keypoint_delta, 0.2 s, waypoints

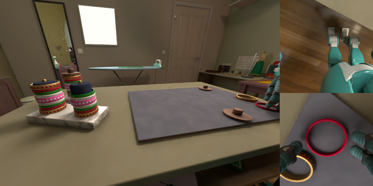R 507 152 327, -1 100 2, -67 1 -74, 70, tips 0 -44 146, 12 43 146, -12 43 147. L -274 -112 -8, 0 100 0, 83 0 56, 126, tips 0 75 145, 12 -74 147, -12 -74 147. Base. Head -34 20. Camera 192, 0 34 94, 100 0 0

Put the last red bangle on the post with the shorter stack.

R500512500503501503497501497t500500500i500500500m500500500 L500500500 B500500500 E501500
